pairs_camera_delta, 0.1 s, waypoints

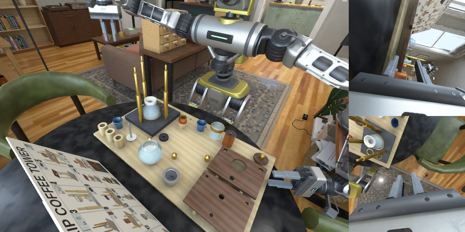R -273 -337 692, -4 77 64, -100 -2 -4, 24. L 334 209 535, -99 -6 14, -4 -78 -63, 44. Base. Camera 1296, 4 -77 -64

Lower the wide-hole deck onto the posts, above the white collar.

R: position x=+0 y=+0 z=+0 rotation rx=-0.2 ry=+0.5 rz=-0.1 | L: position x=-35 y=-3 z=+5 rotation rx=-0.1 ry=+0.2 rz=+0.3 | base forward=+0 left=+0 turn_left=+0.0
